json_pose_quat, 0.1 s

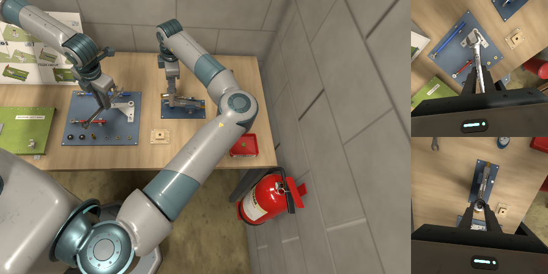R 656 -29 164, 0 0 -100, -80 -60 0, 30. L 448 128 182, 0 0 -100, -3 -100 0, 17. Base. Camera 104 -372 993, 45 13 -88, 46 -88 10
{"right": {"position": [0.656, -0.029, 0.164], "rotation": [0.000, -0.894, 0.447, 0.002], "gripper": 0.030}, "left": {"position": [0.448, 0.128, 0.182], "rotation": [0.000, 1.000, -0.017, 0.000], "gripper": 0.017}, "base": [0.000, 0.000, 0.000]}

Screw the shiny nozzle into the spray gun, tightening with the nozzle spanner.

{"right": {"position": [0.656, -0.030, 0.170], "rotation": [0.001, -0.895, 0.447, 0.003]}, "left": {"position": [0.449, 0.128, 0.182], "gripper": 0.000}}
